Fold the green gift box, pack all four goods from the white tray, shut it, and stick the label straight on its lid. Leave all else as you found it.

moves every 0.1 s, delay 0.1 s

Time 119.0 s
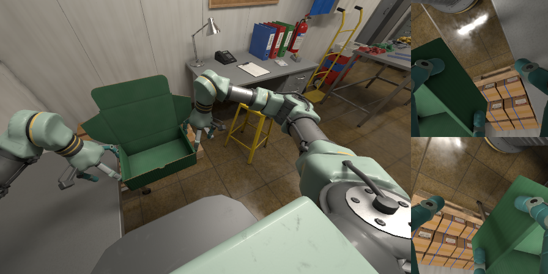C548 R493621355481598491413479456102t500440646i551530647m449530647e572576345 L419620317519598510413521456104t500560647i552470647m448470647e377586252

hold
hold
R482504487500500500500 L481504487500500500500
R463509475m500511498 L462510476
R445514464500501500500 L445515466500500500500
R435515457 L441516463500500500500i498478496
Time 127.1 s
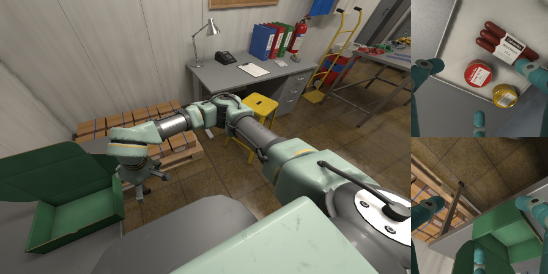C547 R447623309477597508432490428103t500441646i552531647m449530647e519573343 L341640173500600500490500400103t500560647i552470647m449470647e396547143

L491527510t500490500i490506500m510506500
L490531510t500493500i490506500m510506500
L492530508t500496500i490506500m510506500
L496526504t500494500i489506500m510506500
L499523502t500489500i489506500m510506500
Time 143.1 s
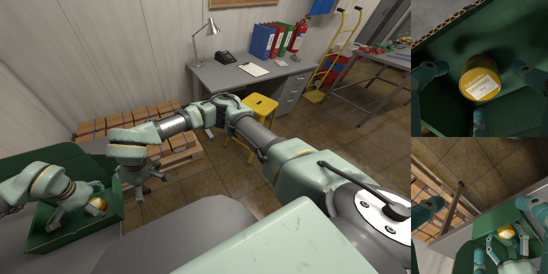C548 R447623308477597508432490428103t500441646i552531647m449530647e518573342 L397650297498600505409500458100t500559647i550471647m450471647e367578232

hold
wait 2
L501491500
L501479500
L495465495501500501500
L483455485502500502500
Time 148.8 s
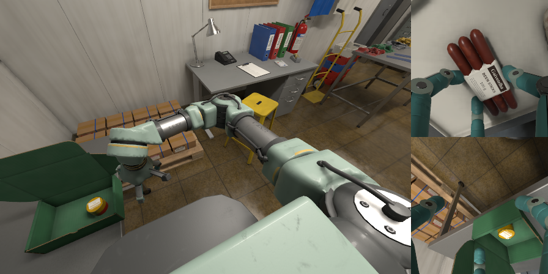C547 R448623309477597508432490428103t500441646i552531647m449530647e519573343 L339654159500600500541500409049t500541647i525484646m478484646e396555143

L504425515500506501500m505511497
L507432535500515501500
L510451559501525501500
L511472576501533501500
L513488586501537502500e476496521
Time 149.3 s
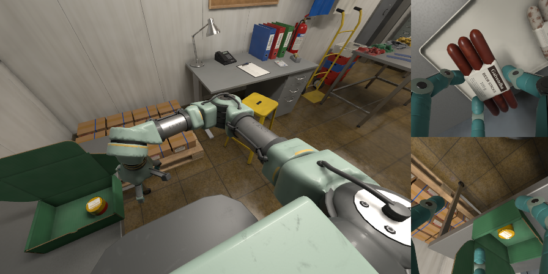C547 R447623309477597508432490428103t500441646i552531647m449530647e519573343 L341631174499600500521501402049t500541647i524484646m478484646e397542142

L514496589501538502500i497507498e470504526
L515498590501539502500e466509531
L515498590501539502500e464511535
L515498590502539502500
L515498590502539502500
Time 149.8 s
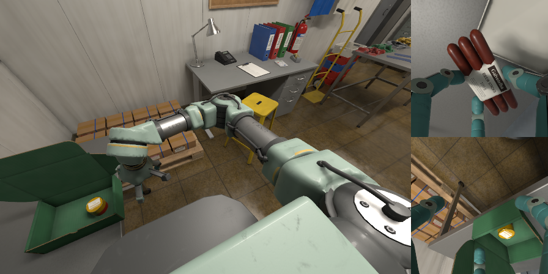C547 R447623309477597508432490428103t500441646i552531647m449530647e519573343 L346631209497600502469501405049t500541647i524484646m478484646e385545154

L515498590502539502500
L515498591502539503500
L515498591502538503500i498507498
L516498590501538503500
L522499587501534502500
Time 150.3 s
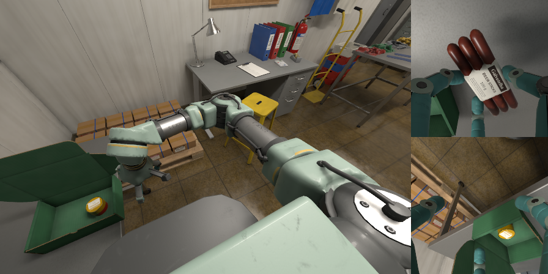C548 R448623308477597508432490428103t500441646i552531647m449530647e519573343 L350630245496600506425501434049t500542647i525485646m478484646e371553175

L533500583501529502500
L546502576501521501500e483523568
L557503568e488521567
L561507562e492519567
L556512560i499507499m505511497
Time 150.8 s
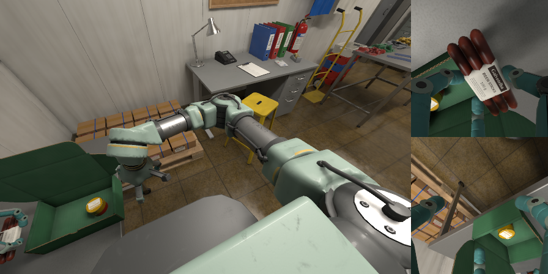C548 R448623308477597508432490428103t500441646i552531647m449530647e519573343 L367632275497600508410500457049t500542647i525485646m478484646e364563200

L545522553500500500500
L530535540499500500500
L517548524498500499500
L508555511498500499500
L504552503498500499500
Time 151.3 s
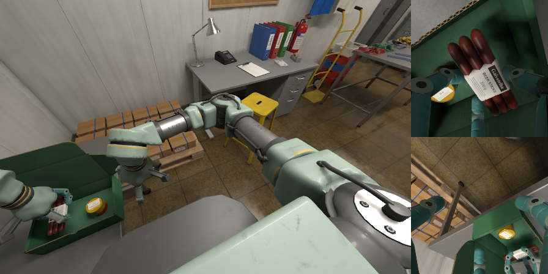C548 R447623308477597508432490428103t500441646i552531647m449530647e518573342 L378647290497600506410500457049t500542647i525485646m478484646e364573219

L502542500
L502528499
L502515500
hold
hold
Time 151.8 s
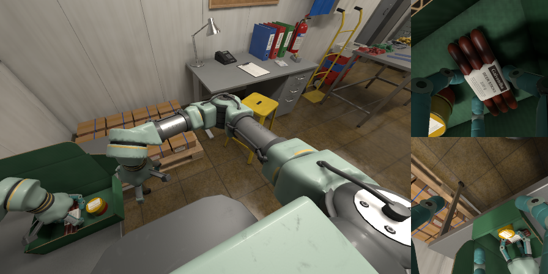C548 R447623308477597508432490428103t500441646i552531647m449530647e519573342 L379659290498600505409500457049t500542647i525485646m478484646e366579221

L501498499
hold
Lt500490498i499505499m504506498
Lt500497500i500502500m501503500
Lt500501500i501500500m499500500
Lt500502500i502499500m498499500
Lt500502500i503498500m497499500
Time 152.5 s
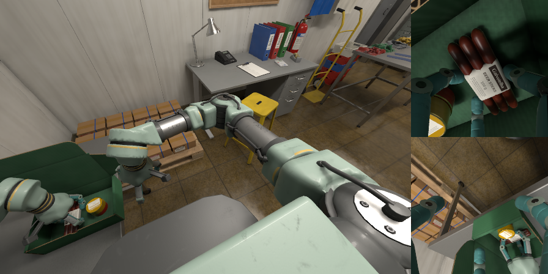C548 R447623308477597508432490428103t500441646i552531647m449530647e519573342 L379659290498600505410500457053t500545647i526484646m477483646e366579221

Lt500503500i504498500m496498500
Lt500511499i516492500m481491499
Lt500518499i521488500m475489500
Lt500515500i520489500m478490500
Lt500506500m487494500
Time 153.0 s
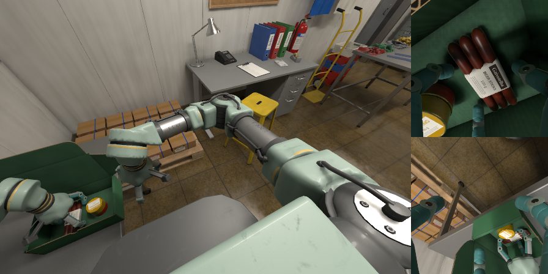C548 R447623308477597508432490428103t500441646i552531647m449530647e519573342 L379659290498600505409500457096t500562647i546473647m454472647e366579221

Lt500498500
Li502499500
Lm499500500
hold
L501496500
L501485500
L501470500
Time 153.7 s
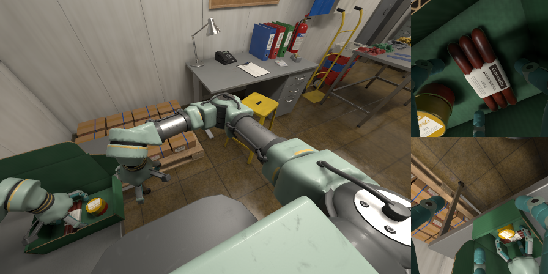C548 R447623308477597508432490428103t500441646i552531647m449530647e519573342 L379658290498600505409500457103t500560646i551470646m449470647e366579221

L501449499502500501500
L499435495503500501500
L488435477
L474446457502500501500
L456463442
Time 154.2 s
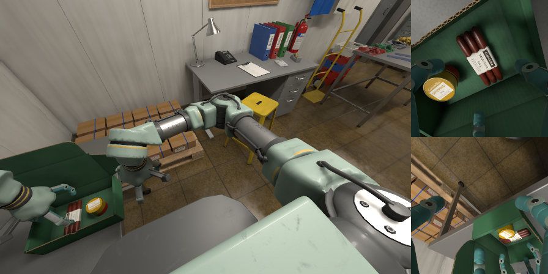C548 R447623308477597508432490428103t500441646i552531647m449530647e518573342 L375637285497600508409500457103t500560646i551470646m449470647e363568212

L445477436500499500500
L442486432500495500500
L448492427500490499500
L464495419499483499500
L479498412499477499500
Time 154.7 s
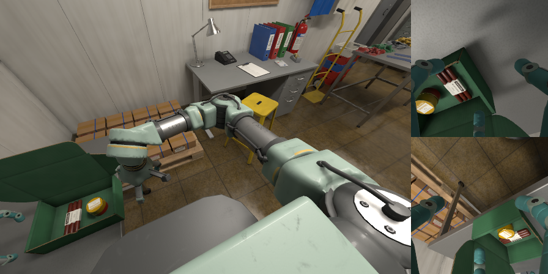C548 R448623308477597508432490428103t500441646i552531647m449530647e519574343 L355631259497600508413501450103t500560646i551470646m449470647e367558185

L492499407499472499500e529471430
L498500405499470499500e535473432
L501500405499469499500
L501501406499469498500
L501501406499469498500
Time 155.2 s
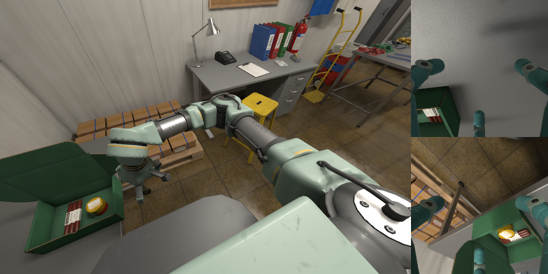C548 R447623309477597508432490428103t500441646i552531647m449530647e519574343 L353632222496600505439502421103t500560646i551470646m449470647e381546158

L501501406499469498500
L501501406499469498500e547485456
L501501406499469498500e547489460
L501501406499469498500e545494465
L501500405499469498500e542496470
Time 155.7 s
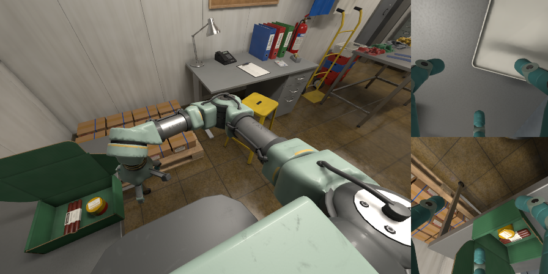C547 R447623309477597508432490428103t500441646i552531647m449530647e519573343 L353632185497600503478502403103t500560646i551470646m449470647e400540141

L501500405499469498500e538498475
L501501405499469499500e534502479
L501501406499469499500e527504484
L501503408499470499500e522509487
L501515417499473498500e511518492
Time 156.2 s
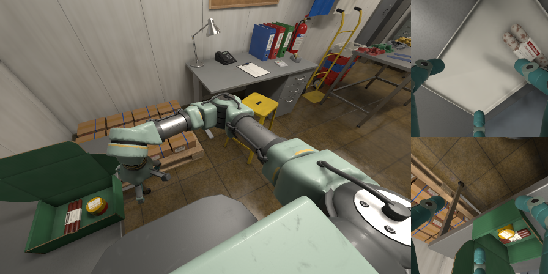C547 R447623309477597508432490428103t500441646i552531647m449530647e519574343 L353634148499600501520501402103t500560646i551470646m449470647e414540132

L501526431499477499500e503526495
L501526454499485499500e499525498
L501516476e497515500
hold
L502500498
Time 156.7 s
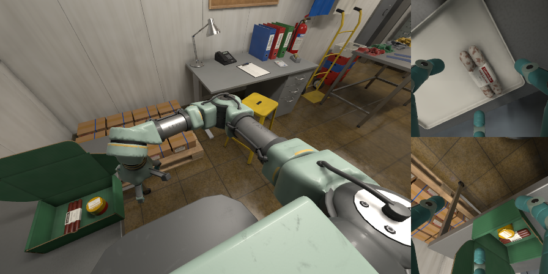C547 R447623309477597508432490428103t500441646i552531647m449530647e519574344 L353641130500600501539500408103t500560646i551470646m449470647e415547131

hold
hold
L491514503t500492500i492505500m507504500
L482528507500501500500t500488500i489506500m510506500
L479538509i489506500m510506500
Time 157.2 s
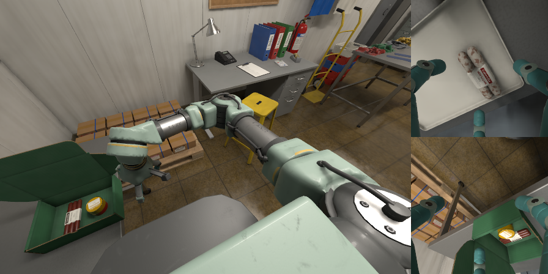C547 R447623309477597508432490428103t500441646i552531647m449530647e518573343 L351644131500600500539500408090t500553647i545474646m454473647e412550132

L484537507500502500500t500494500i489506500m510506500
L492533504t500496500i490506500m510506500
L498528501t500491500i490506500m510506500
L501519500t500488500i490506500m511506500
Lt500488500i490506500m511506500
